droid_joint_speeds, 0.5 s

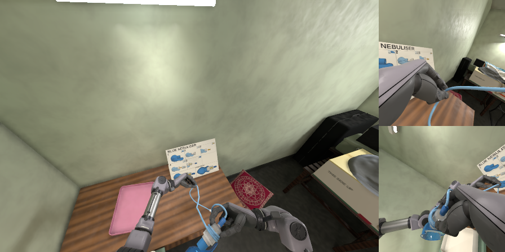R joints 5 18 117 106 -88 37, 361 -79 489, -66 75 2, 74 66 -12, 27, tips 13 29 124, 23 71 125, 5 72 126, -12 43 56, -28 40 51. L joints 31 -3 52 69 -55 -22, 617 17 246, -9 -85 -52, -97 20 -15, 0, tips 15 -37 125, 21 -53 126, 5 -51 126, -11 -47 122, -28 -49 109. Torso joints 704. Base. Head 6 40. Camera 245 9 1028, 76 8 -64, 10 -99 0

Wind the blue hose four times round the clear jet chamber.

[0.39, -0.27, -0.48, 0.32, 0.42, -0.40, 0.87, 0.000, 0.000, 0.000, 0.000, 0.000, 0.000, 0.000, 0.000, 0.000, 0.000, 0.000, 0.000, 0.000, 0.000, 0.000, 0.00, -0.01, 0.01, 0.18, 0.08, 0.40, 1.00, 0.000, 0.000, 0.000, 0.000, 0.000, 0.000, 0.000, 0.000, 0.000, 0.000, 0.000, 0.000, 0.000, 0.000, 0.000, 0.000, 0.000, 0.000, 0.000, 0.00, 0.00]
